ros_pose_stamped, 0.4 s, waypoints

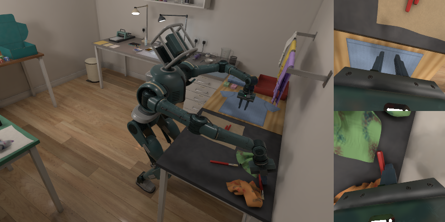R 741 -215 780, 42 0 -91, 85 33 40, 0. L 499 285 864, 0 0 -100, -100 1 0, 30. Base. Camera 576 -1010 1592, -39 73 -57, 86 50 6
right_pose: {position: {x: 0.7406, y: -0.2155, z: 0.7796}, orientation: {x: 0.563, y: 0.798, z: 0.126, w: 0.175}}
right_gripper: {position: 0.0000}
left_pose: {position: {x: 0.4991, y: 0.2853, z: 0.8638}, orientation: {x: -0.703, y: 0.712, z: 0.000, w: 0.002}}
left_gripper: {position: 0.0296}
base: {forward: 0.0000, left: 0.0000, turn_left: 0.000}

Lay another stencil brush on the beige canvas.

right_pose: {position: {x: 0.7253, y: -0.2244, z: 0.7794}, orientation: {x: 0.487, y: 0.855, z: 0.088, w: 0.156}}
right_gripper: {position: 0.0025}
left_pose: {position: {x: 0.4991, y: 0.2853, z: 0.8638}, orientation: {x: -0.703, y: 0.712, z: 0.000, w: 0.001}}
base: {forward: 0.0002, left: 0.0000, turn_left: 0.000}
